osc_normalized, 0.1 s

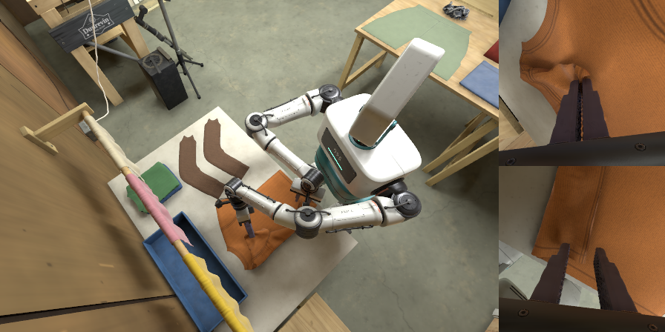R 257 39 36, 0 0 -100, 70 -72 0, 33. L 523 88 32, -2 58 -82, -17 -81 -57, 4. Base. Camera 566 283 1152, -12 -40 -91, -93 37 -4

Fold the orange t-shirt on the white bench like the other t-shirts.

[-0.001, 0.004, -0.030, -0.001, 0.001, 0.013, 0.48, 0.000, 0.000, 0.000, 0.000, 0.000, 0.000, 0.99, 0.000, 0.000, 0.000]
